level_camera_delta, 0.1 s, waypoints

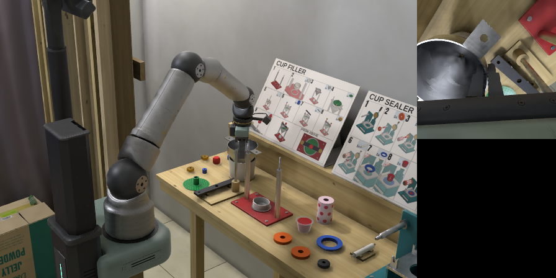R 124 956 1994, 0 100 0, -10 0 -100, 5. Camera 1075, 0 41 91, 100 0 0

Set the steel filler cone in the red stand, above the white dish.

R500463500500501499496
